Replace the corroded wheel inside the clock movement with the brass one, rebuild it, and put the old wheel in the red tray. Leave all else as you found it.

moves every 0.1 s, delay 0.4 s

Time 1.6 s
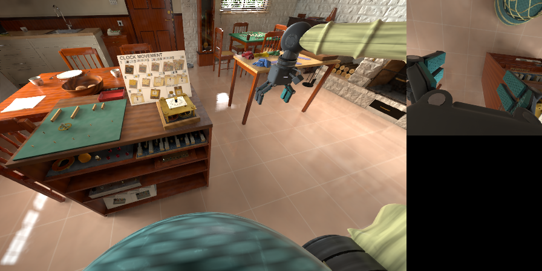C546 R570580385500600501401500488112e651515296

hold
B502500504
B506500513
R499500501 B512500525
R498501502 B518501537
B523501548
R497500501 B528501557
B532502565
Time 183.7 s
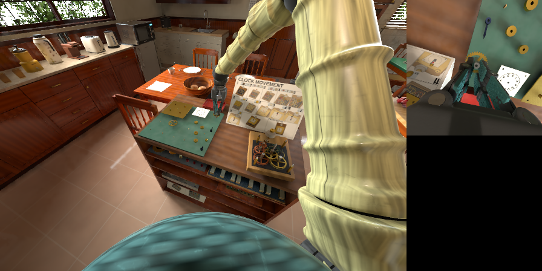C546 R515625431501600499406501534012e545493342

R499502499
R500502499
R500502500
hold
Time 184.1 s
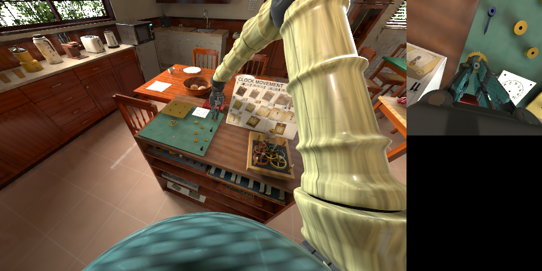C546 R513635432500600500404500527012e544500346

R500500500
hold
hold
hold
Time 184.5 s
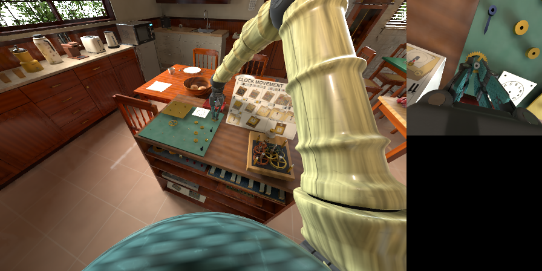C546 R513636433500600500404500527012e544500347

R500500500500500500514
hold
hold
hold
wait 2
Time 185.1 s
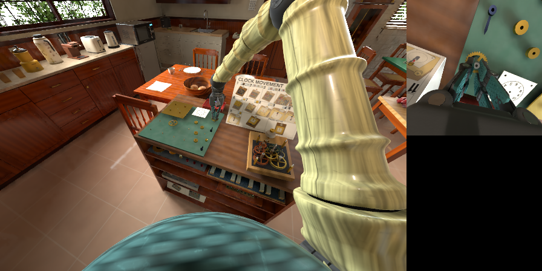C546 R513636433500600500404500527015e544500347

hold
R500492499
R500482499
R506475494
R514475486
R525479477
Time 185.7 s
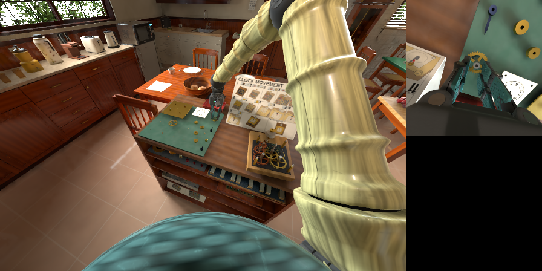C546 R513636433500600500404500527026e544500347

R534486469
R538489465
R539490465
R538490465e529479475
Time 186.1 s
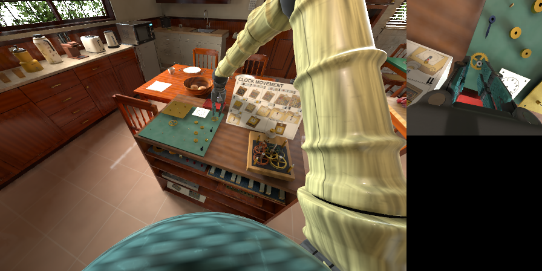C546 R517627430500600500404500527026e547493342

R539490464
R539490464
R538490465
R539492465
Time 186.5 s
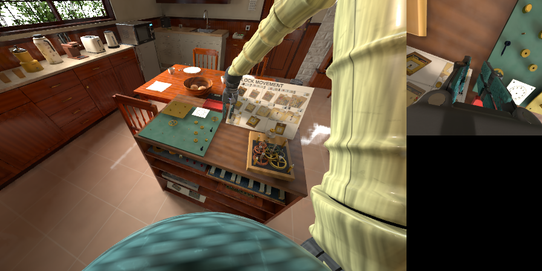C546 R532621416500600500404500527026e557482331

R539493465
R539494464
R539494464e528488470
R538495465
